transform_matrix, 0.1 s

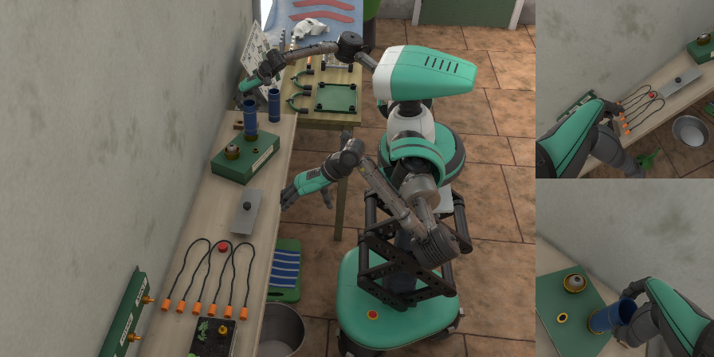R 623 -192 210, -1 -3 -100, 100 2 -1, 42, tips 16 18 124, 25 74 125, 7 76 125, -10 43 56, -22 42 51. L 351 429 335, 0 0 -100, -100 1 0, 96, tips 15 12 123, 21 -106 124, 4 -106 125, -13 -107 122, -28 -104 102. Base. Camera 289 1436 1316, 12 -74 -66, -99 -15 -2
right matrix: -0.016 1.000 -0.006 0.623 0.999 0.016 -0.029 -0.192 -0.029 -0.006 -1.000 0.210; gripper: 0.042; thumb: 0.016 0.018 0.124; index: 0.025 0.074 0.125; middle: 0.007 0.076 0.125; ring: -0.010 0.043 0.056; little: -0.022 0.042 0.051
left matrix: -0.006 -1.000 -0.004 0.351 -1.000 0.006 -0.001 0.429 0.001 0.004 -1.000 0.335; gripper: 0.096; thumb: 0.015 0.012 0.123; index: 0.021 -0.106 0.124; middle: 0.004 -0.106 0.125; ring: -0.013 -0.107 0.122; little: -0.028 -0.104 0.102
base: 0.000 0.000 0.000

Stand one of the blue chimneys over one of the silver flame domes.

right matrix: -0.016 1.000 -0.007 0.623 0.999 0.016 -0.029 -0.192 -0.029 -0.007 -1.000 0.205; gripper: 0.028; thumb: 0.020 0.059 0.109; index: 0.022 0.053 0.119; middle: 0.006 0.054 0.118; little: -0.021 0.041 0.051
